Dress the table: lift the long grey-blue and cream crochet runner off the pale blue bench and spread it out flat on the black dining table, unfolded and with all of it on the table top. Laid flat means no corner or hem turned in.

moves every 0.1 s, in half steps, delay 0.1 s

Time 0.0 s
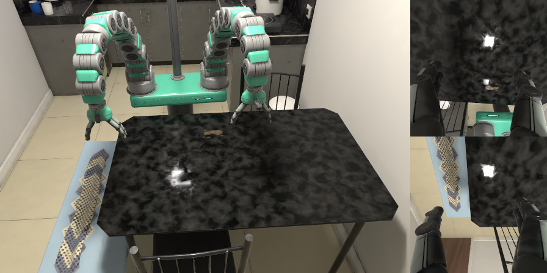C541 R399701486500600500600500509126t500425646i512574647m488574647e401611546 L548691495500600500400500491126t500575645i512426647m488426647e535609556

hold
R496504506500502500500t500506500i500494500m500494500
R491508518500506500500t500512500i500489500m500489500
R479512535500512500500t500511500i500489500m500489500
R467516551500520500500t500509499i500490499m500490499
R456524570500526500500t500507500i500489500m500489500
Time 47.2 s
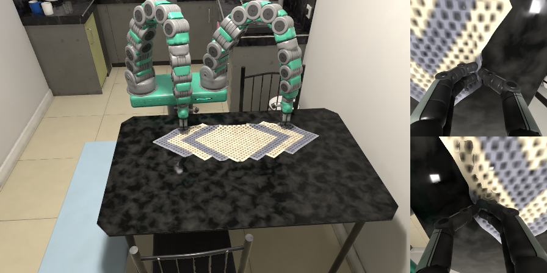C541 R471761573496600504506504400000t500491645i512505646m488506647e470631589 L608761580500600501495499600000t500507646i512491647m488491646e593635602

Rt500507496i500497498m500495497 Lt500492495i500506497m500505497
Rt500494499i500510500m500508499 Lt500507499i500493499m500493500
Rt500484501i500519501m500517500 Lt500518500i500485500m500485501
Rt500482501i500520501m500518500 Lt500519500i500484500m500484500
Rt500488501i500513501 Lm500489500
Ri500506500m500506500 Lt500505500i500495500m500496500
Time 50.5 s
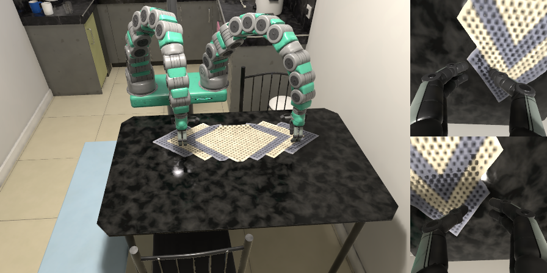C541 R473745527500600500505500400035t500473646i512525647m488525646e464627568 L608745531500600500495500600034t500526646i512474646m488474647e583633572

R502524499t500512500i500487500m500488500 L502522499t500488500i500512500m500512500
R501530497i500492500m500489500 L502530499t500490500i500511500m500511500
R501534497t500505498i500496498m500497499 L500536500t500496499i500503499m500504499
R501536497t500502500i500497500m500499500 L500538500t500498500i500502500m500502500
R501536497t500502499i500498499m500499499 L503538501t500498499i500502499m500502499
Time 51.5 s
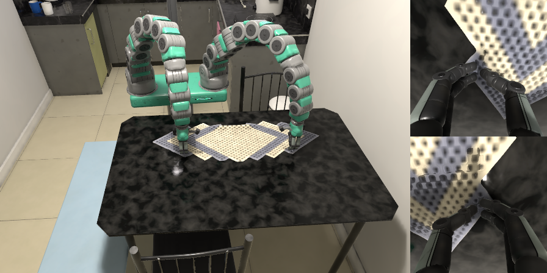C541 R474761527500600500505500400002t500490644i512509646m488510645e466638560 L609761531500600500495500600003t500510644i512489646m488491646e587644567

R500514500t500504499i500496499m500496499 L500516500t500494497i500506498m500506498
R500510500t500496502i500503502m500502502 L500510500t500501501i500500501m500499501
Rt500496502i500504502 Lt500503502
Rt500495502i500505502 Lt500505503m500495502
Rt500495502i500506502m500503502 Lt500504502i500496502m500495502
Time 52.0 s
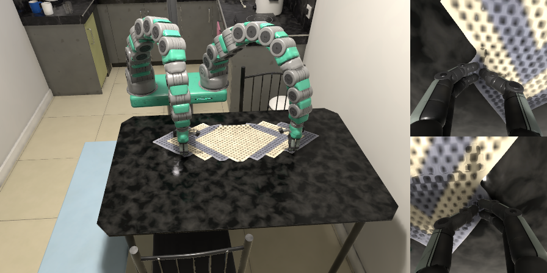C541 R474763526500600500505499400000t500491644i512508646m488509646e466640559 L609763531500600499495501600002t500511645i512491646m488492646e587645567

Rt500494502m500504502 Lm500495502
Ri500506502 Lt500504501m500495502
R499504494502500499500t500493503i500506502 L501504493i500496501m500494502
R500506482t500493503i500507502m500505502 L500506482
R501506466t500493502 L500506467m500494502
R501506451t500493502m500506502 L501506455i500495502m500494502
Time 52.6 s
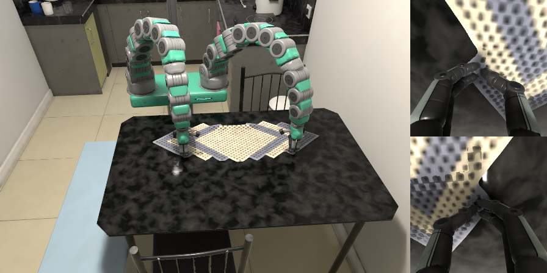C541 R474763523500600501505501400003t500489645i512509646m488508646e466641557 L609763527500600500495500600004t500512645i512491646m488490646e587647564

R499506443t500494502i500507502m500507502 L501506446
R498508441 L503506441499500498500
R500508440i500507503 L502506439i500495502m500494502
R500508440i500507503 L500506440
R501508437 L502508439t500502501
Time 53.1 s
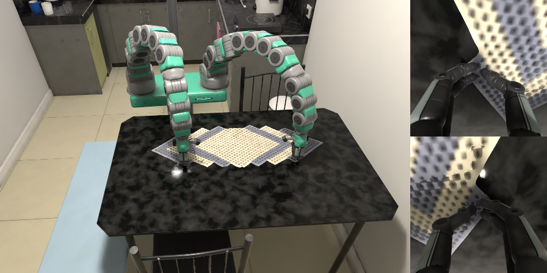C541 R475763507500600501505501400005t500488645i512510646m488510646e463645547 L610763512500600500495500600005t500512645i512490646m488489646e584652553

R497510439i500508503m500506502 L501508442
R499510438t500495503m500506503 L503508441499500498500i500494502
R500510440 L503508441
R502510439 L503508441m500494503
R500512440t500495502i500508503m500506502 L503508441
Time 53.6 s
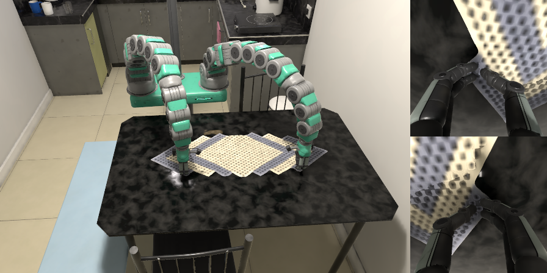C541 R475763492500600501505501400006t500487646i512511647m488511647e459651536 L612763497500600500495500600005t500512645i512490646m488489646e581660542

R499512438 L501510442
R499512443 L502508444i500494503
R500508449t500496501i500506502 L499504452497500499500
R501498460 L499496461
R500478471i500505502 L500474476496500497500
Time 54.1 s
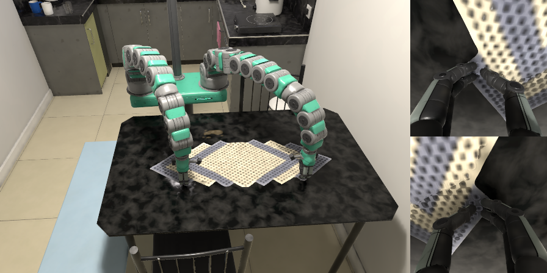C541 R476762478500600501505501400010t500486647i512514648m488513647e454658526 L612762484501600499495501600008t500512646i512487648m488487648e578670533

R498454486t500498500 L500452491
R500430496500500500500t500502499i500497499m500498499 L500428496496500497500t500499500i500502499m500503499
R500420500t500504499i500495498m500495498 L499422498495500498500t500498499i500504498m500505498
R499430498i500495498 L500432500495500498500i500504498
R498452501 L501452502
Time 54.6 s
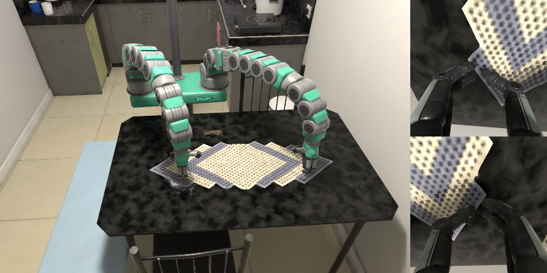C541 R476746476500600500505500400008t500487646i512513647m488512647e452648528 L612746482503600495495505600007t500512646i512488647m488488647e577658537

R500478500i500498499 L500478500i500502499
L500494500500500500500
hold
R500500500
hold
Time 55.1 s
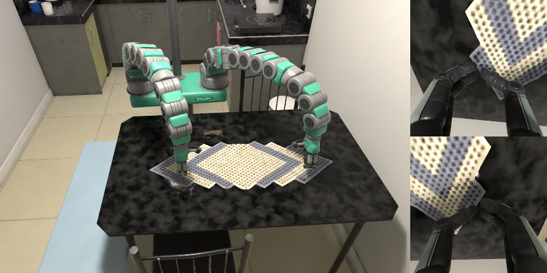C541 R476743476500600501505501400006t500488646i512511647m488511647e452647528 L612743483503600495495506600006t500512645i512489646m488489647e576656537

R504498500500504500500 L496500500500494500500
R509500500500512500500 L491500500500488500500
R516500501500520500500 L484500499500480500500
R521500501500526500500 L479500499501474502500
R523498502500532500500 L477498498501468502500
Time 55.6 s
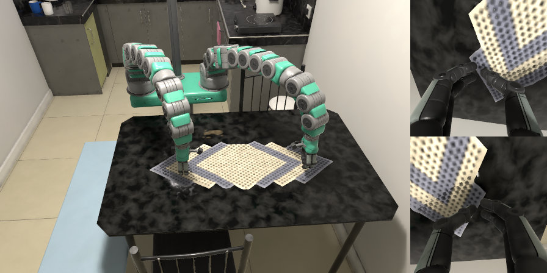C541 R479743476500600501492501400006t500488646i512511647m488511647e454647528 L609743483503600495481505598006t500512645i512489646m488489647e574655537

R526498503500534500500 L475498499501466502500
R526498503498534501500 L475498499501466502500
R526498503498534501500 L475498499501466502500
R526498503500534500500 L475498499501466502500
R524500504500534500500 L475498499501466502500
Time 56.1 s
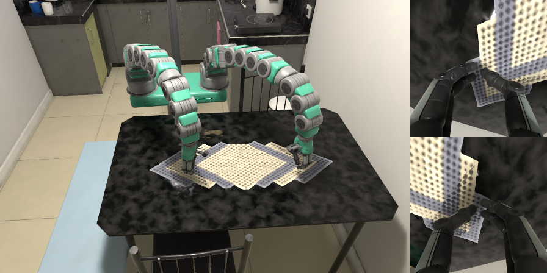C541 R486742477500600500461500408006t500488646i512511646m488511647e458648529 L602743482503600497451504587006t500512645i512489646m488489647e569653536

R524500504500536500500 L473498500501464502500
R524500504500536500500 L476498500501466502500
R524500504500534500500 L473500500501466502500
R526500503500534500500 L474500501501466502500
R528500502499534498500 L474500501501466502500
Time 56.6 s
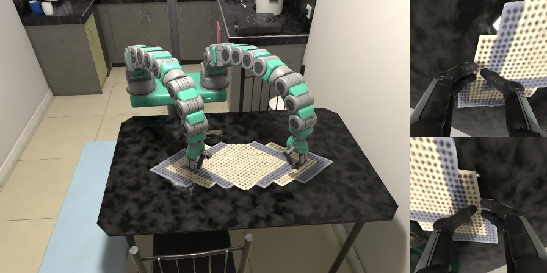C541 R492742478500600500434500425006t500488646i512511646m488511647e463650529 L595742482502600498426503567006t500512645i512489646m488489647e565652536

R525500501499534498500 L476500500501466502500
R526500503500534500500 L473502500502464504500
R526498503500534500500 L473502500504466503500
R525498501498532501500 L476500500503468501500
R523498502500530500500 L478500500501470502500
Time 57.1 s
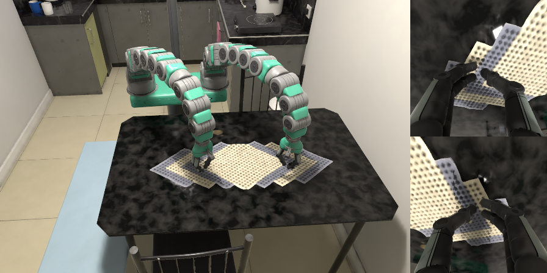C541 R499742479500600500414500449006t500488646i512511646m488511647e467651529 L589742482501600500409501541006t500512645i512489646m488489647e561651535

R516500501500524500500 L482500500501476502500
R510500502500516500500 L489500501500484500500
R505500502
hold
hold
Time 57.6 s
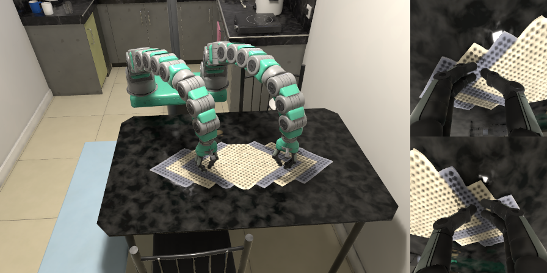C541 R502742479500600500408500461006t500488646i512511646m488511647e469652529 L586742482501600500404501529006t500512645i512489646m488489647e559650535

R500512500 L501510497
R500526500 L501526497
R501546497 L501546497
R502562495 L499562498501500502500
R500568496 L499566498
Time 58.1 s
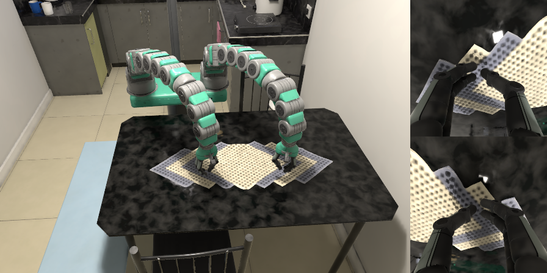C541 R502751479500600500408500460006t500488646i512511646m488511647e470658528 L586751481500600501404500529006t500512645i512489646m488489647e560657533

R499564498 L501560497
R500550500 L501546497
R502536499 L502534499
R501520497497502499500 L500522500
R501510497 L500512500
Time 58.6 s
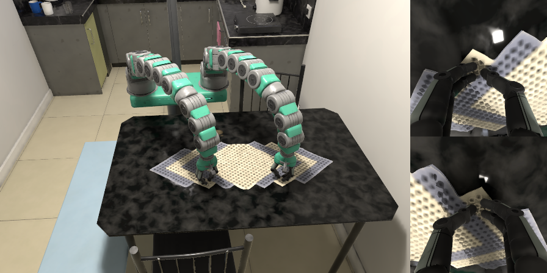C541 R502763478500600500408500461005t500488646i512511646m488511646e470665526 L586763481500600501404500529005t500512645i512489646m488489647e561664531

R500506500 L498506501
hold
hold
hold
R500506491t500499500 L500504491498500501500i500499501
R499506480496500497500i500501501 L500506482496500500500
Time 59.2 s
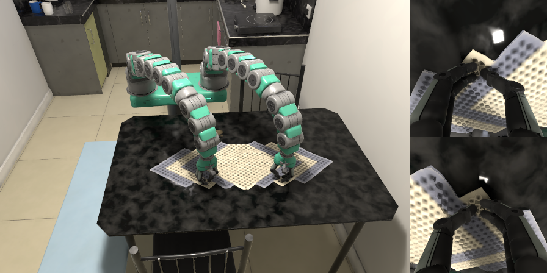C541 R502763478500600499408500461004t500489646i512510646m488510646e470666526 L586763481500600500404500529005t500511645i512490646m488490647e561664531

R499506465491500495500i500501501m500501501 L501506466492500497500t500501501
R498506454489500496500 L502506453489500496500m500499500
R499506447488500494500 L503506445488500494500
R500508445488498493500i500501501m500502502 L502506444487500495500
R500508440486498493500m500503502e482530482 L503506441486500493500m500498501
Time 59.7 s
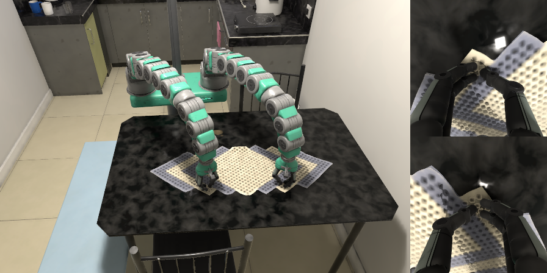C541 R502763467504600492408501461004t500488645i512510647m488509646e468670522 L587763470503600492404505529004t500511645i512489647m488490646e558670527

R500508440484500494500e482532482 L503508441486500493500t500502501
R498508441486500493500m500506502e483530484 L501508442487500495500m500498501
R499506443485500492500i500501500m500507503e485526483 L504506443485500496500
R500500453488500493500e488518488 L503500454487500495500t500503502
R499488470491500495500i500500499m500508503 L501486471491500495500t500504502
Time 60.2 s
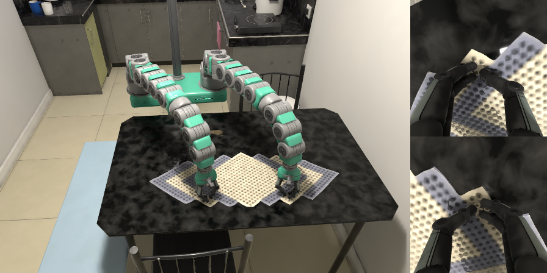C541 R503763452510598480408501461004t500488645i512511647m488508645e464677517 L588763454507598481405512528004t500510645i512489647m488489647e556677522

R499464489 L499462489
R501440506m500505502 L499438507t500502500m500501500
R500420522500500500500m500499499 L500420522501500502500t500499499
R499418531503500501500m500496498 L499416529505500502500t500498499
R500428524504500503500 L500430527
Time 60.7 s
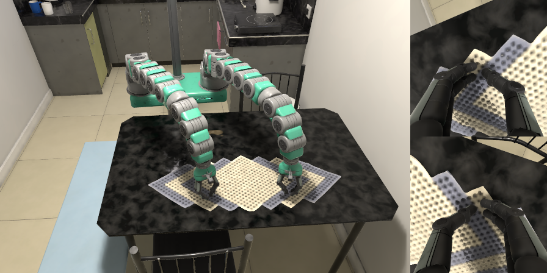C541 R502749452511597478408502461007t500488645i512511646m488514648e463663521 L588749455508597478405514528007t500513646i512489647m488489647e555664526

R500452518505500502500 L499456521
R500476509 L501478511503500501500
hold
hold
hold
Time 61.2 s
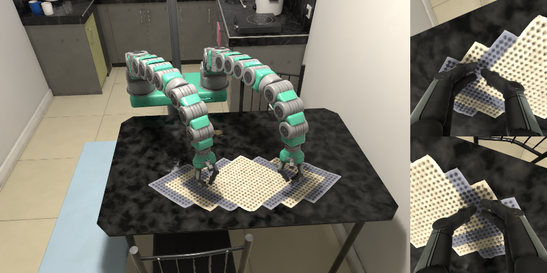C541 R502741455511597480408502461006t500488645i512511646m488511646e463659523 L588740459507598480405513528006t500512646i512489647m488490647e556659528

R493494508500498500500t500497500i500503500m500503500 L506496508t500502500i500498500m500498500
R485490520501494502500t500491500i500509500m500508500 L512492521503504501500t500507500i500493500m500492500
R472484538502490504500t500486500i500514500m500514500 L523484538503506501500t500513500i500487500m500487500
R460482555504488503500t500483500i500517500m500517500 L534478552504508500500t500516500i500483500m500483500
R450472566504486505500t500483500i500518500m500518500 L544474570504510500500t500518500i500482500m500482500
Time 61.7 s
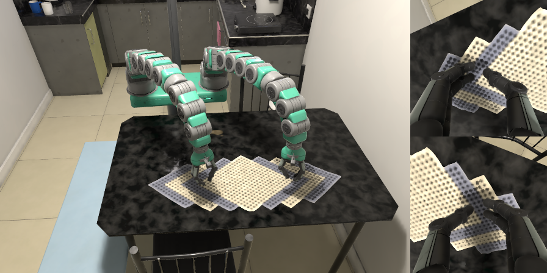C541 R498738461511598481410501456026t500477646i512521646m488521646e461648529 L592738464507598481406512531023t500521646i512481647m488481647e560653533

R442470579507482505500t500487500i500514500m500514500 L550470580505510502500t500515500i500485500m500484500
R441466581505480506500i500509500 L550468582508510503500i500490499
R440466582505482506500 L552468581507512501500
R441468581508482507500 L552470581507512501500
R441468581508480507500 L550470582508512503500i500499500
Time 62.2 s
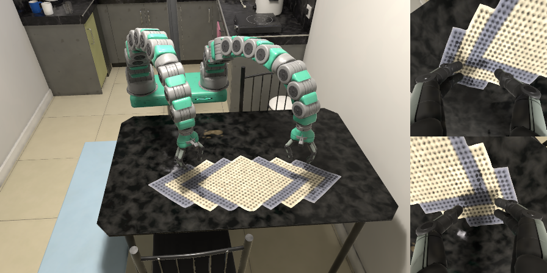C541 R482730482510598485418499442058t500462646i512537646m488537646e454629545 L604730486505599485409510541058t500538646i512463646m488463647e572640549

R441468581508480507500 L553466583507512501500
R440470582508482507500 L553468583507512501500
R441468581508482507500 L552468581507512501500
R440468582508480507500 L552468581507512501500
R440468582508480507500 L552470581507512501500
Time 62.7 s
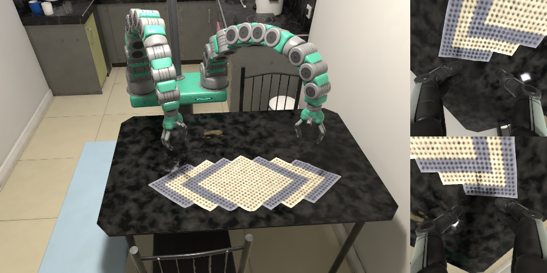C541 R466722503507599491429499429058t500462646i512537646m488537646e444614561 L618722508502599490414507551059t500539646i512462647m488462647e582630565

R440468579507480505500 L552470581507510501500
R440468579505480506500 L552468581507510501500
R440468579506482508500 L550468582507512501500
R439468580508482507500 L550470582507512501500
R440468579508482507500 L551470580507512501500
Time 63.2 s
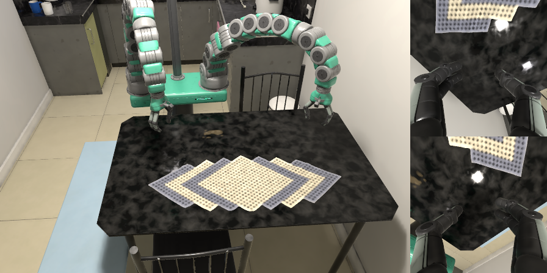C541 R449714525504600495443498418058t500462646i512537646m488537646e433603579 L631713531501600495420504560059t500539646i512462647m488462647e590624580

R448472572507482505500 L545472571507510501500
R454476562507486505500 L538478562507508501500
R467482542504490505500 L528486544506506499500
R478488528504492505500 L518490529504504500500
R489494514 L508494512
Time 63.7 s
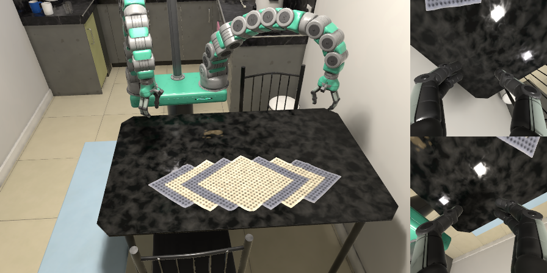C541 R437707541501600498454499411058t500462646i512537646m488537646e425598591 L641707547500600500425500567059t500539646i512462647m488462647e594622587

hold
L500500500
hold
hold
hold
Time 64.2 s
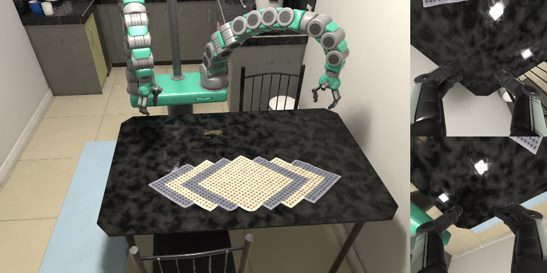C541 R436707542500600500455500411058t500462646i512537646m488537646e426598591 L641707548500600500426499567059t500539646i512462647m488462647e595622587

hold
hold
hold
hold
hold
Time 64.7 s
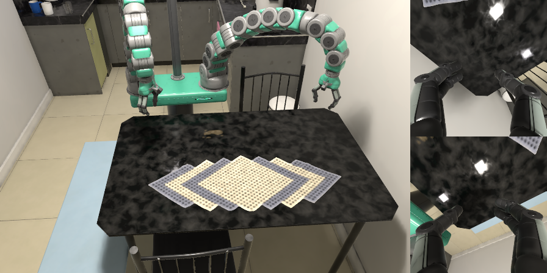C541 R436707542500600500455500411058t500462646i512537646m488537646e426598591 L641707548500600500426499567059t500539646i512462647m488462647e595622587

hold
hold
hold
hold
hold
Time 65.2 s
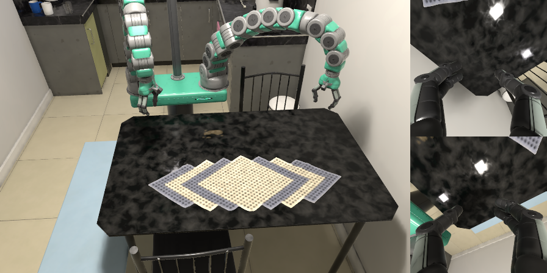C541 R436707542500600500455500411058t500462646i512537646m488537646e426598591 L641707548500600500426499567059t500539646i512462647m488462647e595622587

done
